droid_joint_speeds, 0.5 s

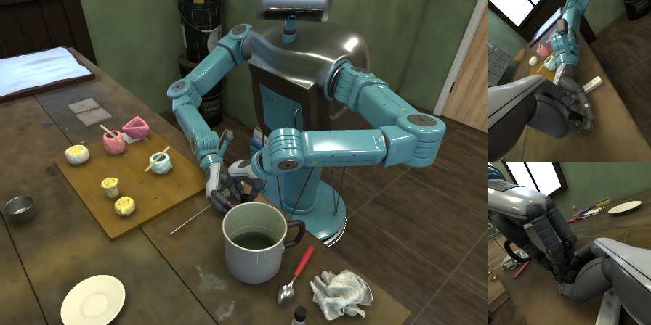R joints 85 2 -82 78 55 -21 85, 557 244 20, -31 85 -42, 94 34 0, 16, tips 15 31 124, 23 62 125, 7 62 125. L joints 122 63 -99 100 120 -62 -44, 555 250 59, 0 0 -100, -27 96 0, 12, tips 15 -33 125, 24 -59 125, 6 -59 125. Torso joints 105. Camera 962 714 656, -51 -59 -62, -76 65 1

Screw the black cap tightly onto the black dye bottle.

[0.00, 0.00, 0.00, 0.00, 0.00, 0.00, 0.00, 0.98, 0.000, 0.000, 0.000, 0.000, 0.000, 0.000, 0.000, 0.000, 0.000, -0.15, -0.70, 0.09, -0.94, 0.31, -1.25, -1.91, 1.00, 0.000, 0.000, 0.000, 0.000, 0.000, 0.000, 0.000, 0.000, 0.000, 0.000]
